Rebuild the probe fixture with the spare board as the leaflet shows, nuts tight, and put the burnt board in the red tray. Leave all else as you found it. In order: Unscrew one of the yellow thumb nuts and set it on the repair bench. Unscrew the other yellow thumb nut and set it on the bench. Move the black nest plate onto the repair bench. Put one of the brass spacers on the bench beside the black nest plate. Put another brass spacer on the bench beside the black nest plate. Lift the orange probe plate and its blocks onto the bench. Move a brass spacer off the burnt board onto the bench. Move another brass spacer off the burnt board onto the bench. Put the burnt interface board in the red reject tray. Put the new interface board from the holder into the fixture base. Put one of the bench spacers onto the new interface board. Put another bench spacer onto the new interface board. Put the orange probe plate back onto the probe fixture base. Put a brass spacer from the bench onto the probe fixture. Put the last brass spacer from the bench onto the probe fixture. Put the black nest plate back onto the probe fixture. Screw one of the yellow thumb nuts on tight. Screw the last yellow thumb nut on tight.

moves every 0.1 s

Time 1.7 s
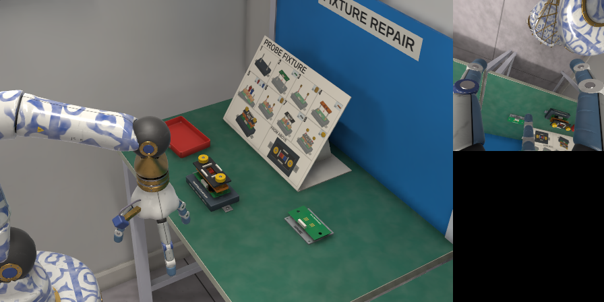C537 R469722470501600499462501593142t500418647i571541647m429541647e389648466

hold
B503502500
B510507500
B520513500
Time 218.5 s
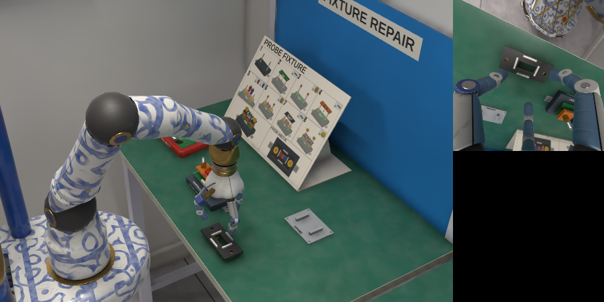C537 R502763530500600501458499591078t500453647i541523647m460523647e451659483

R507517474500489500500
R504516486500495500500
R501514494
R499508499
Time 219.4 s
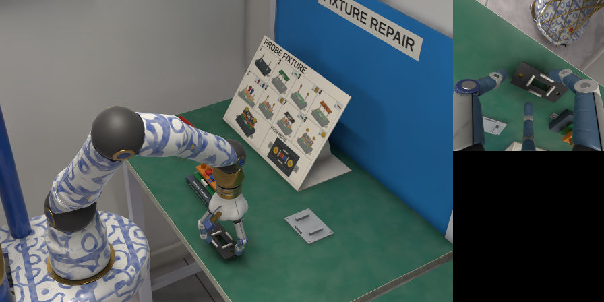C537 R504771523500600500448500586078t500453647i541523647m460523647e454662478

hold
R500503500
R499507500
R499512500
R500515500
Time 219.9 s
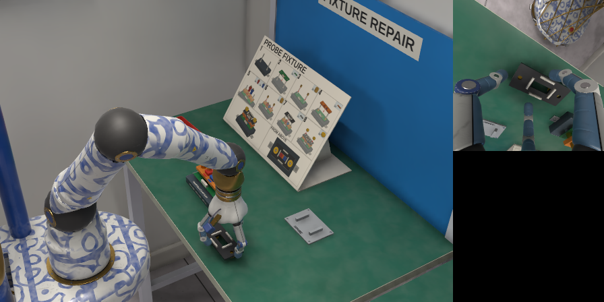C537 R504774523500600500449500586078t500453647i541523647m460523647e456663478

R500513500
R499508500
R499504500
R500501500
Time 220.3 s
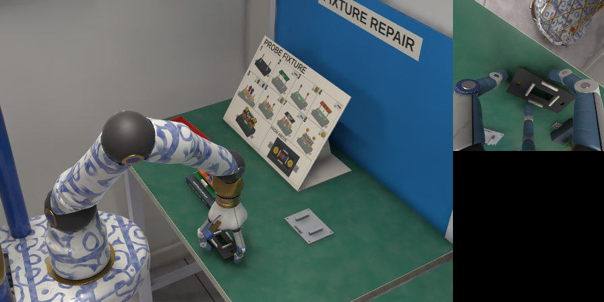C537 R504778523500600500448500586078t500453647i541523647m460523647e458665478

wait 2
Rt500503500i498499500m502499500
Rt500505500i496498500m504498500
Rt500505500
Rt500505500i496497500m504498500
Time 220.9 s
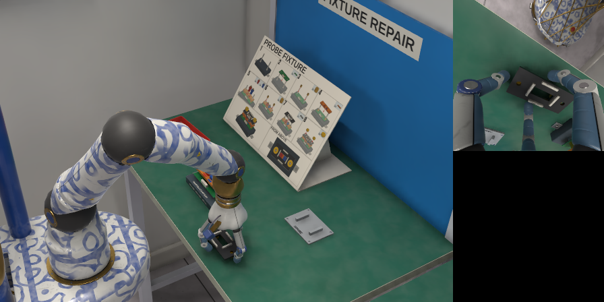C537 R504778523500600500448500586073t500456647i539522647m462522647e458665478

Rt500505500i496497500m504497500
Rt500505500i496497500m504497500
Rt500505500i495498500m504497500
Rt500505500i495498500m505498500
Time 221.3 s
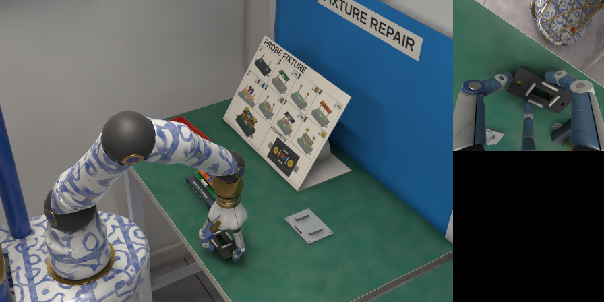C537 R504778523500600500448500586061t500463647i534519647m466519647e458665478

Rt500501500i498499500m502499500
Rt500504499i494497499m506497499
Rt500505499i493496498m507496498
Rt500506499i492495498m508495498
Rm508496498
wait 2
R500493500
R500485501e492497497
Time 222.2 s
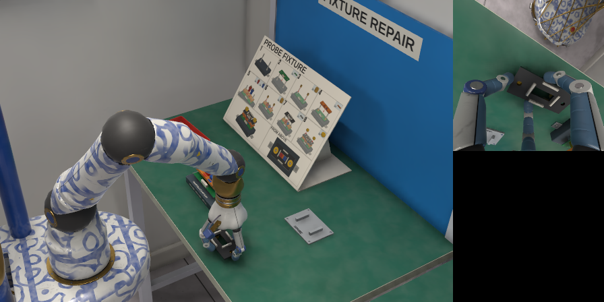C537 R504777523500600500449500586058t500464647i533518647m467519647e458664478

R499477507
R498472515
R497472528
R496474538
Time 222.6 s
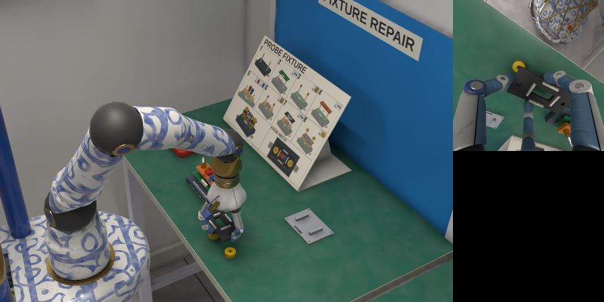C537 R503766530501600500449500586058t500464647i533518647m467519647e453661481

R494475547
R493476554
R493481558
R493488558500501501500
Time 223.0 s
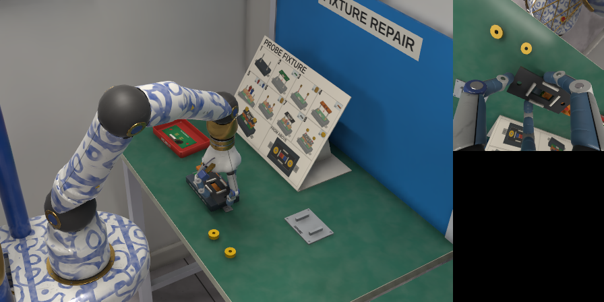C537 R500756552501600500449501586058t500464647i533518647m467519647e456659493

R493493554i492497498
R494497549e521510525
R495501536
R497505522
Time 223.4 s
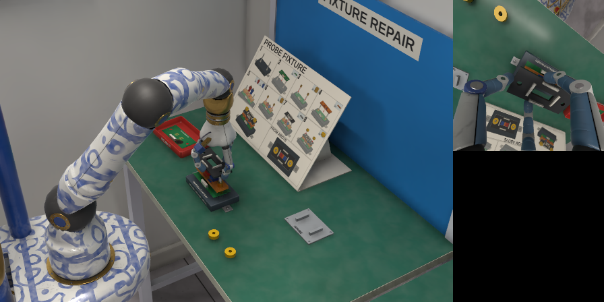C537 R497754573500600499449501586058t500464647i533519647m467519647e465663505

R499509510
R500512503
R500508500
R500502500
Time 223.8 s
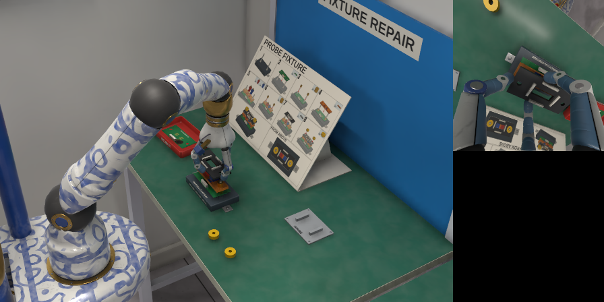C537 R497758576500600500449500586058t500464647i533519647m467519647e467665507

hold
hold
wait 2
R500500499
R500501499
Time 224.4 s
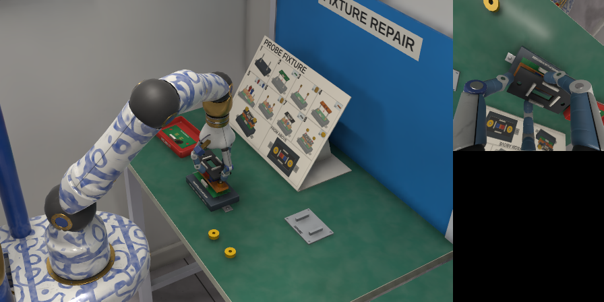C537 R497759576500600500449500586058t500464647i533519647m467519647e467665507

R500501500
R500501500
R500501499
R501501500
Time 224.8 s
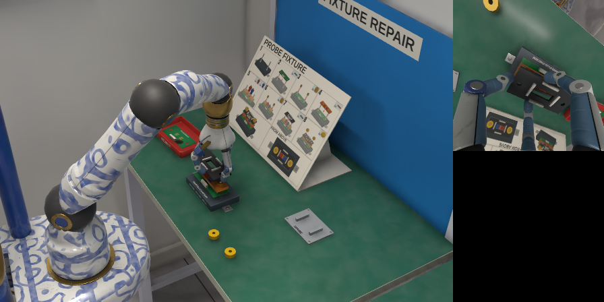C537 R497759576500600500449500586058t500464647i533519647m467519647e467665507

R501501501
R500501501
R498500500
hold
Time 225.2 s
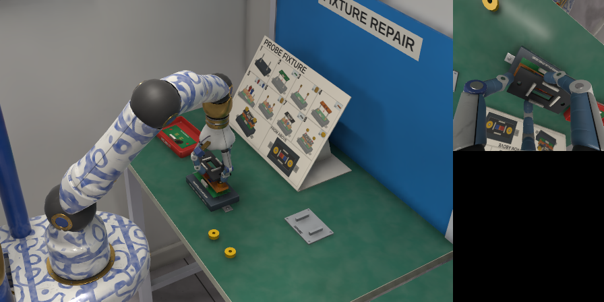C537 R497760576500600500449500586058t500464647i533519647m467519647e468665507

R499500499
R501500499
hold
R501501500
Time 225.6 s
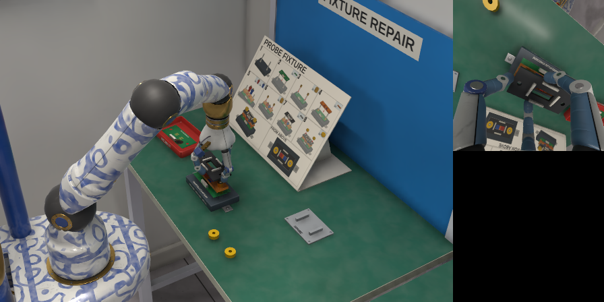C537 R497760576500600500449500586058t500464647i533519647m467519647e467665507

R501501501t500505498m508497498
R500500501
R499500501
R498500500
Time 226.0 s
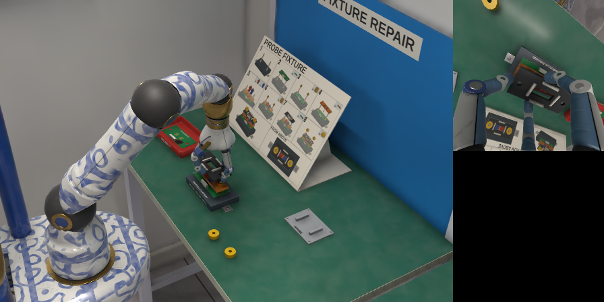C537 R497760576500600500449500586058t500464646i533519647m467519647e468665508

R499500499
R500501499
R501503500
R500504500
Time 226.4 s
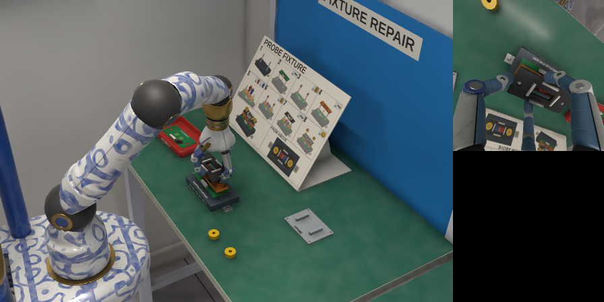C537 R497761576500600500449500586058t500464646i533519647m467519647e468665508

R500505500
R500504500
R500503500
hold
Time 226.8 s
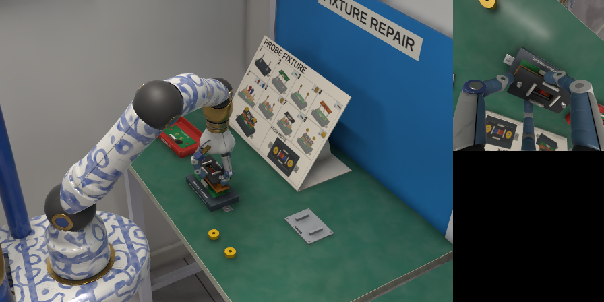C537 R497763576500600500449500586058t500464646i533519647m467519647e469666508

hold
R500500500
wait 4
R500501500501500500500
R500502500
hold
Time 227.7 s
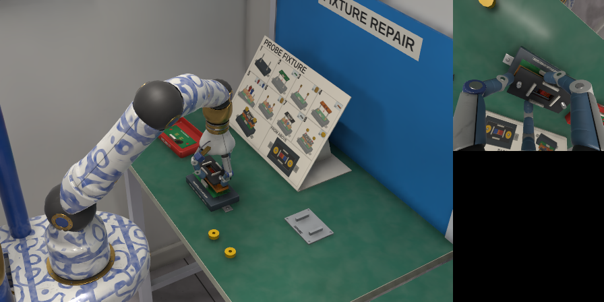C537 R497763576500600501449499586058t500464646i533519647m467519647e469666508

R500501500
R500501499
hold
hold
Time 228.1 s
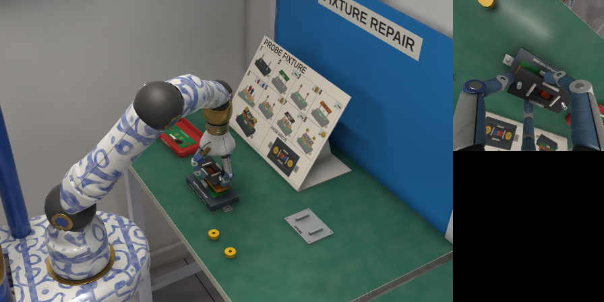C537 R497764576500600501449499586058t500464646i533519647m467519647e469666508

R500500501
hold
hold
R499500500
R499500499
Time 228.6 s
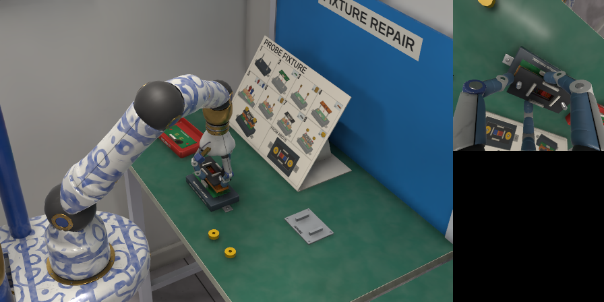C537 R497764576500600501449499586058t500464646i533519647m467519647e469666508

R500500499
hold
R501500500
R501500501
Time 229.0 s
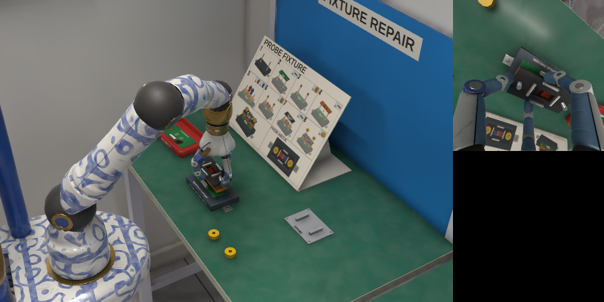C537 R497764576500600501449499586058t500464646i533519647m467519647e469666508

R500501501
hold
R499500500
R500500500
R500500500
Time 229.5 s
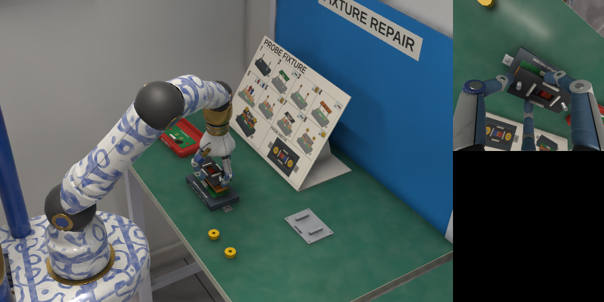C537 R497765576500600501449499586058t500464646i533519647m467519647e469666508

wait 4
R500501500
hold
hold
hold
Rt500502500i496499499m504499499
Rt500499500i500500501m501500500
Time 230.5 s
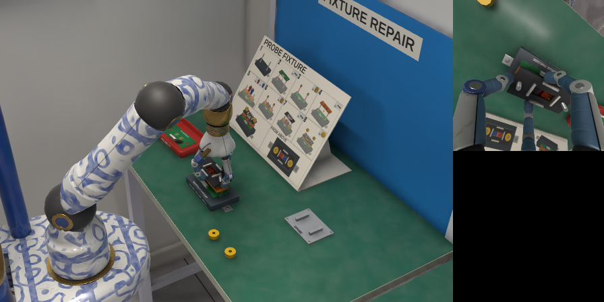C537 R497765576500600501449499586059t500464646i533519647m467519647e470667508

Ri501500500m499500500
Rt500498500i501501500m499501500
Rt500498500i502501500m498501500
Rt500497500i502502500m498502500
Rt500493500i506503500m494503500
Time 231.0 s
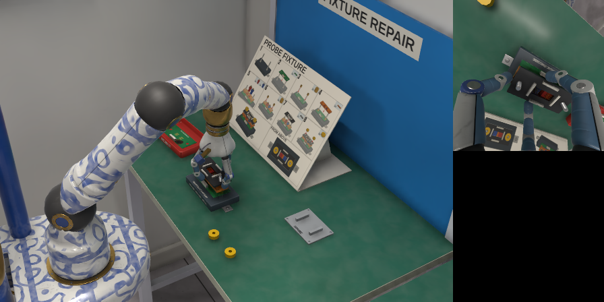C537 R497765576500600501449499586064t500461646i536520647m465520647e470667508

Rt500493500i504503499m495503500
hold
Ri501501500
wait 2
R500497500
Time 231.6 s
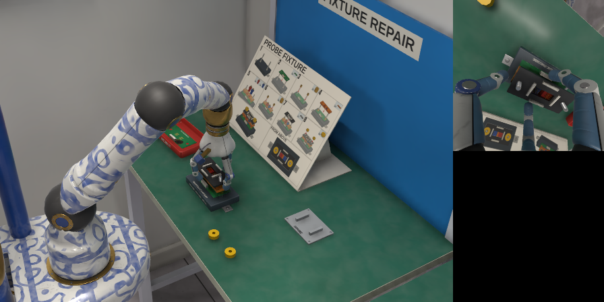C537 R497765576500600501449499586076t500455646i540523647m460523647e470667508

R500493500
R500487499
R500481499
R500480500
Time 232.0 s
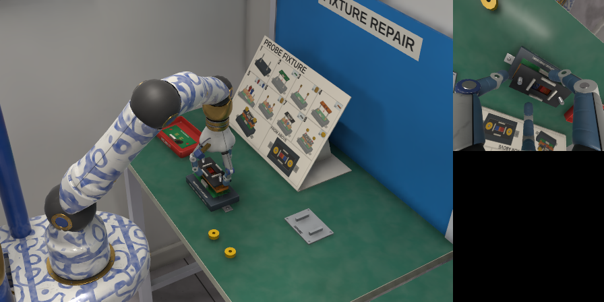C537 R497760576500600501449499586076t500454646i540523647m460523647e467665507

R500484500
R500491500
R500496500
hold
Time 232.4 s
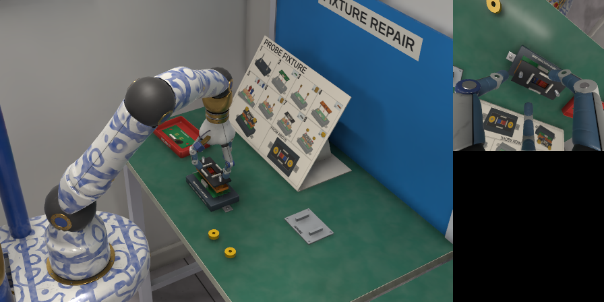C537 R497755576500600501449499586076t500454646i540523647m460523647e465663506

hold
R501500494t500503500i497498500m502499500e500501494
R502500486t500508500i493496500m507496500
R504501473t500512500i489494500m510494500
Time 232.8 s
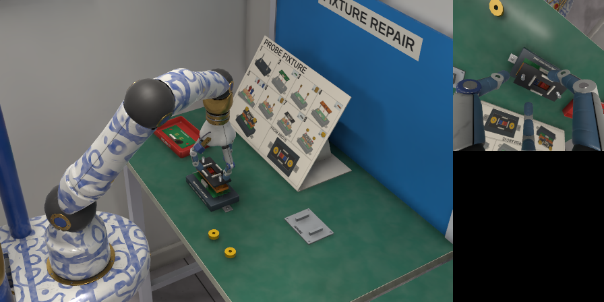C537 R497755573500600501449499586071t500457646i538522647m462522647e465663504

R506502461t500512500i489494500m510494500
R507507451t500512500i489494500m511494500
R508513446t500502500i496497499m504498499
R508516443t500509497i487492495m513493496e488499470
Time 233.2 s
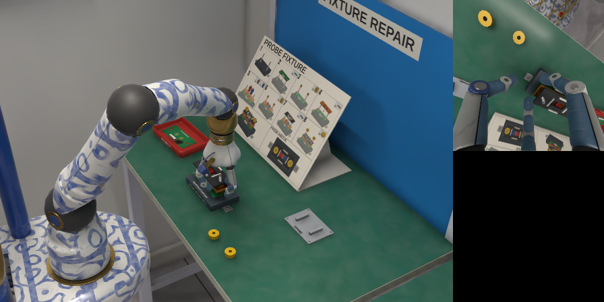C537 R500758553500600501449499586044t500471646i526515647m473516647e458660493

R508516443t500502500i498498500m503498500e489501471
R508516445499501500500t500506499i493496498m507496498e490502474
R507516450t500511496i487492494m513492494
R506517460t500500501i499500500m501499500
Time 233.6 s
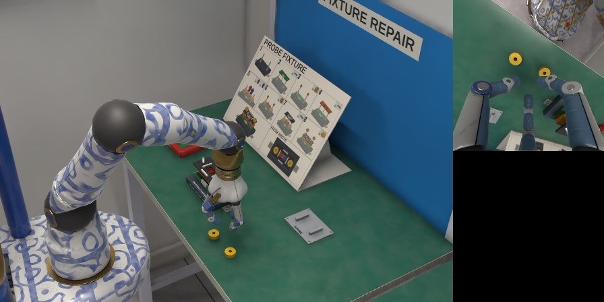C537 R504765529500600501450499586027t500477645i518510644m482511644e454661481

R504518470t500496502i506504503m495503503
R503517484
R501514494
R500508499
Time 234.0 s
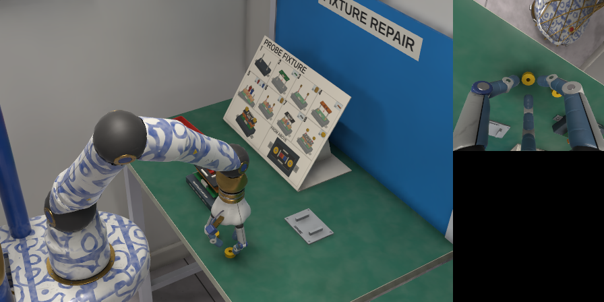C537 R506773521500600500450499587036t500474646i523513647m478513647e455664477

hold
hold
hold
hold
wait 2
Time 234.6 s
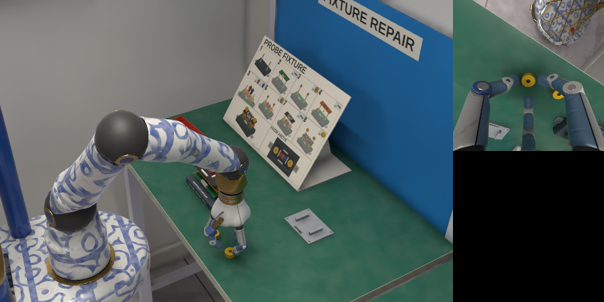C537 R505774520500600500450500587037t500473647i523514647m477513647e456664477

R500506500
R500512500
R500514501
R499512500
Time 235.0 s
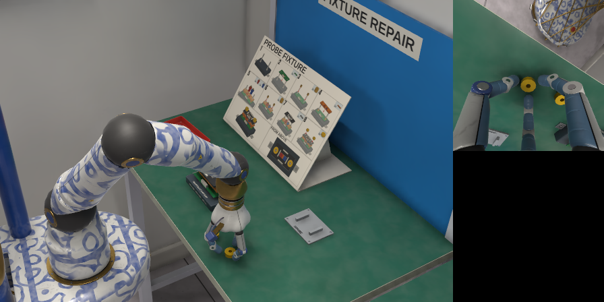C537 R505779521500600500450500587037t500473647i523514647m477513647e458666477

R499507500
hold
R500500500
hold
Rt500503500i497498500m503498500
Rt500505500i495497500m504497500
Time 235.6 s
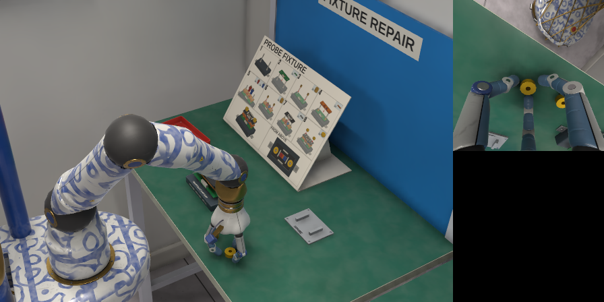C537 R505780521500600500450500587037t500474647i523513647m477513647e459666477

Rt500505500m505497500
Rt500505500i495497500m505497500
Rt500505500i495497500m505497500
Rt500505500i495497500m505497500
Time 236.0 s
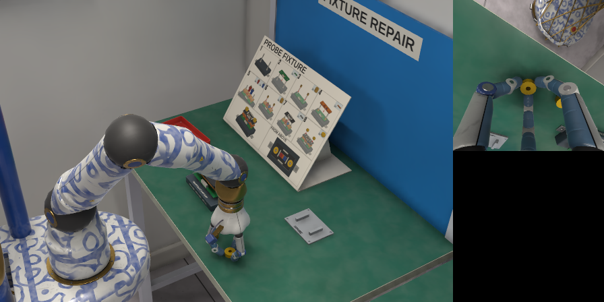C537 R505780521500600500450500587025t500480647i517510647m482510647e459666477

Rt500501499i498499499m502499499
Rt500507497i491495495m509495495
Rt500513493i484491490m517490490
Rt500517492i480488488m521488487
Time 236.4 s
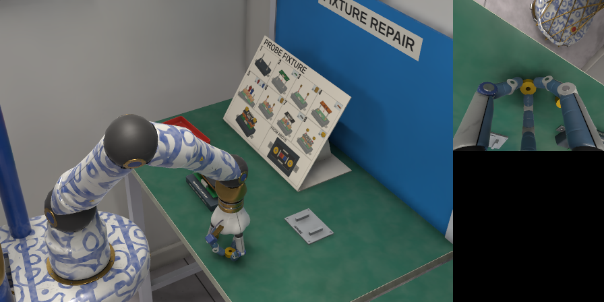C537 R505780521500600500450500587022t500481646i516509646m483509647e459666477

R500499500
R500494500i481490489
R500487500
R500479503
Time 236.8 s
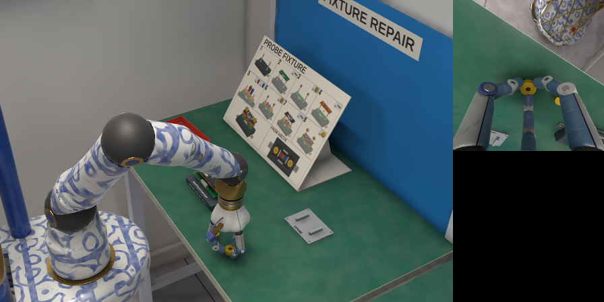C537 R505777521500600500450500587020t500482646i516508646m484510646e458665477

R500474508
R498476518
R497481529e500496511
R496483540e506498516
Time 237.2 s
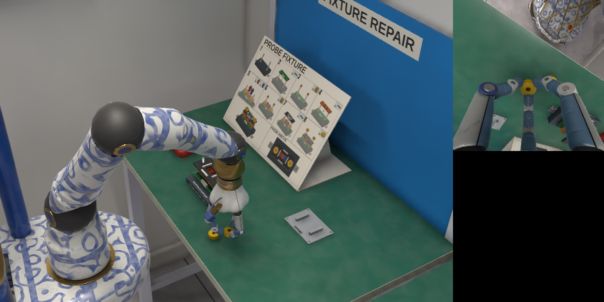C537 R504767528500600500450500587020t500482646i515508646m484510646e454661481

R495482548e509498522
R494481552e510498524
R494481553e512500525
R494481552e513501525
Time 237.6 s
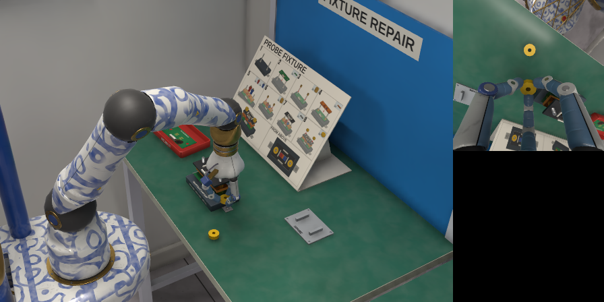C537 R502759550500600500450500587020t500482646i515508646m484510646e458661492

R494482550e512503525
R495484542e511504522
R496489532i480491490m520487488
R497495521
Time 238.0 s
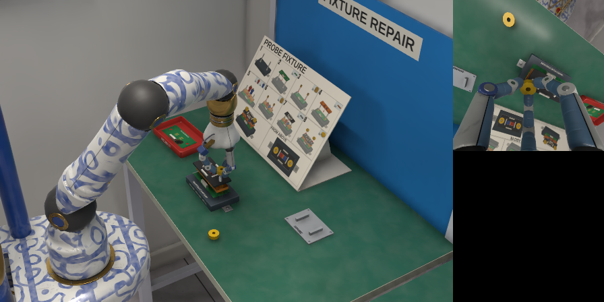C537 R499752569500600500450500587020t500482646i515509646m484510646e463662502

R498501511
R500502504
hold
hold
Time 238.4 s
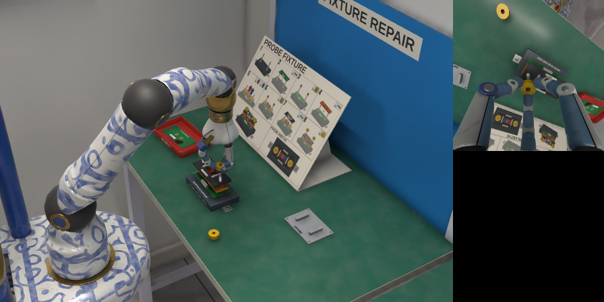C537 R499752572500600500450500587020t500482646i515509646m483509646e464663504

hold
hold
R500504500
R499509499
R499512499
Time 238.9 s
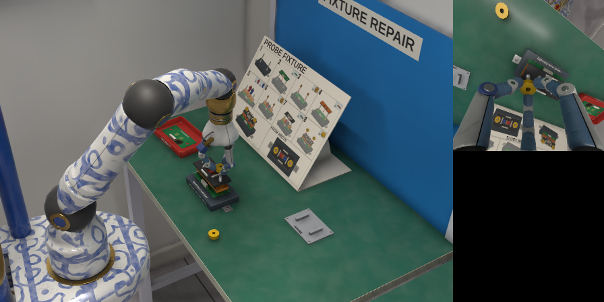C537 R499754572500600500450500587020t500482646i515509646m483509646e465663504

R500512500
R500510500
R500506500
R500502500
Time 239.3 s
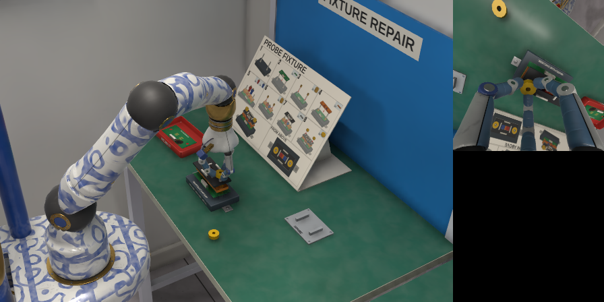C537 R499759572500600500450500587020t500482646i515509646m483509646e466664504

hold
R500500500
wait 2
R500501500
R500503500
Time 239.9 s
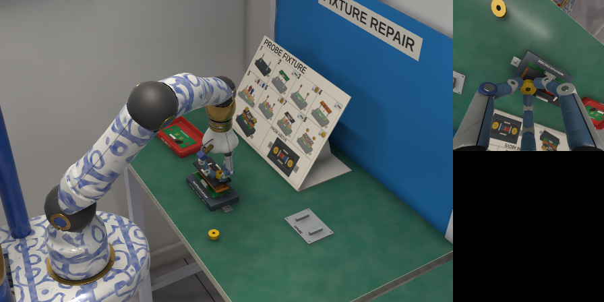C537 R499759572500600500450500587020t500482646i515509646m483509646e467664504

R500505500500501500500
R500505500
R500502500500501500500
R500501500500503500500
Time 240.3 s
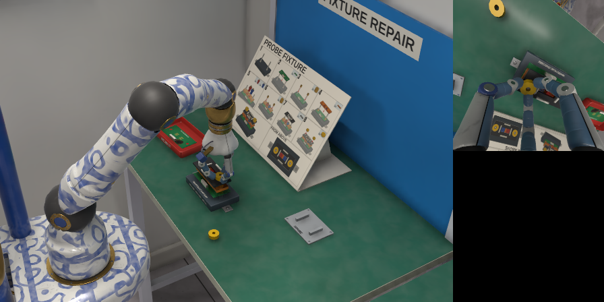C537 R499761572500600500452500588020t500482646i515509646m483509646e467665505

R500501500500514500500
R500501500499528500500
R500501500499541500500
R500501500499551500500e489493511
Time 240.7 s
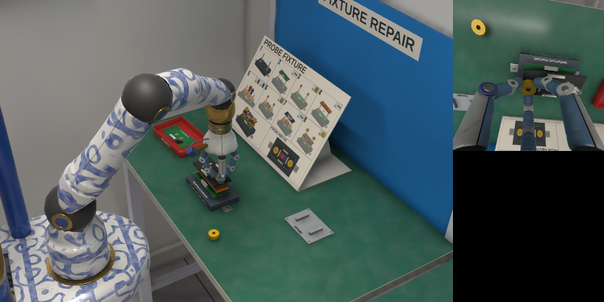C537 R499761572500600500487500599020t500482646i515509646m483509646e464662508

R501501500500556500500
R501501500500556500500
R500501500499556500500
R501501499499556500500
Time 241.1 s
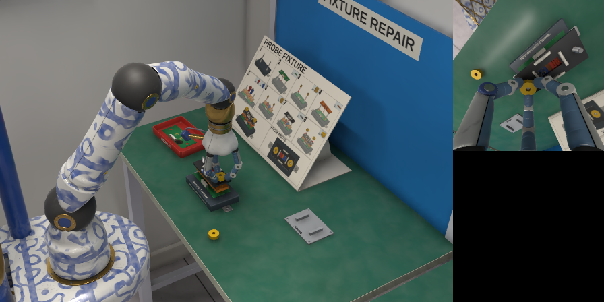C537 R499761572500600500565500576020t500482646i515509646m484510646e458659513

R501501499500556500500
R500501499500557500500t499515493i480492489e493497508
R500501499499557500500
R500501499499556500500
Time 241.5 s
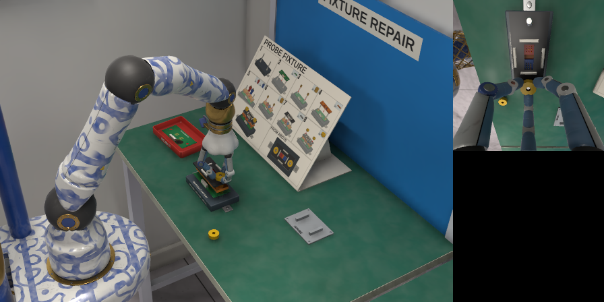C537 R499761572500600500600500491020t500482646i515509646m484510646e454658517

R500501499500555500500
R500501499500556500500
R500501499499557500500
R500501499499556501500
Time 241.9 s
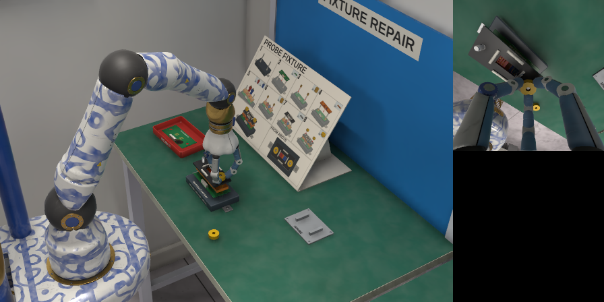C537 R499761572500600500560500420020t500482646i515509646m484509646e451656521

R499501499500556500500e496499505
R499501499500557500500
R499501499499556500500
R499501499499554500500
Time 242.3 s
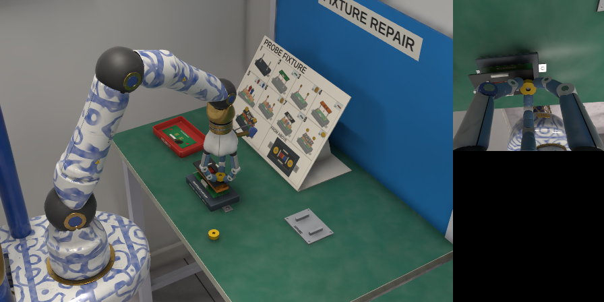C537 R499761572500600500481500402020t500482646i515509646m484509646e449656524

R499501499500546500500
R499501500500536500500
R499501500499520501500
hold
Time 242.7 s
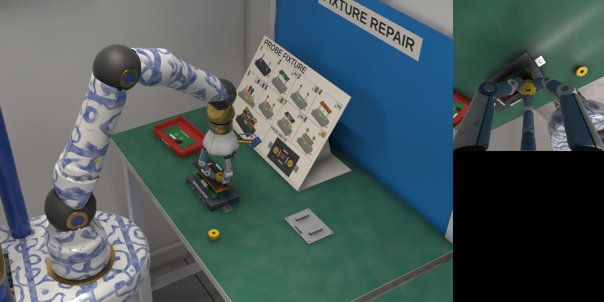C537 R499761572500600500441500419020t500482646i515509646m483509646e447656526

R499501500500501500500
hold
hold
Rt499511495i484494492m516490491
R499501500500497500500t500504499i494498498m506496498
